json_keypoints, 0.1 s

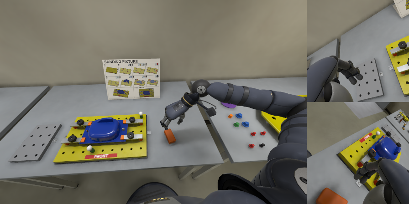R 382 -181 138, 0 1 -100, -9 100 1, 58, tips 15 10 124, 24 83 126, 6 83 125, -10 40 66, -21 39 59. L 360 470 303, 0 0 -100, -100 -9 0, 45, tips 15 -17 124, 24 -77 126, 6 -76 125, -10 -40 66, -21 -39 59. Base. Head -14 46. Camera 128 -19 599, 67 -16 -72, -24 -97 0
{"right": {"points": [382.6, -181.8, 257.9, 386.0, -219.2, 137.5, 378.6, -141.9, 138.3], "thumb": [15.0, 10.3, 123.8], "index": [23.9, 82.9, 125.7], "middle": [6.3, 83.1, 124.9], "ring": [-10.1, 40.4, 66.1], "little": [-21.4, 39.1, 59.1]}, "left": {"points": [360.9, 470.1, 423.2, 328.1, 467.3, 303.4, 392.6, 473.0, 303.1], "thumb": [15.0, -16.8, 124.5], "index": [23.6, -76.7, 125.6], "middle": [6.2, -76.2, 125.3], "ring": [-10.0, -40.2, 66.0], "little": [-21.1, -39.3, 59.5]}, "base": [0.0, 0.0, 0.000], "head": [-0.239, 0.804]}

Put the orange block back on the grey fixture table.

{"done": true}
